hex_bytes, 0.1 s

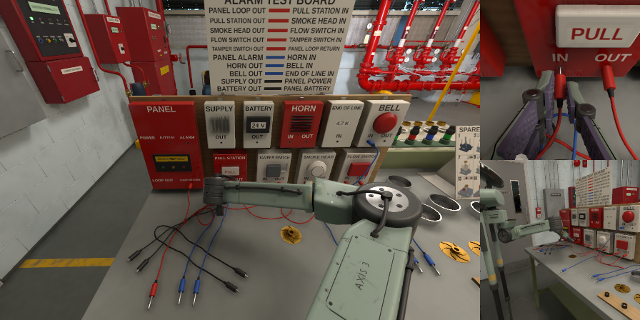R -67 497 593, -1 62 78, 100 0 2, 13. Base. Camera 568, 0 53 85, 100 0 0

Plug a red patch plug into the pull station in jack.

8257FC831800800800FFF800800800
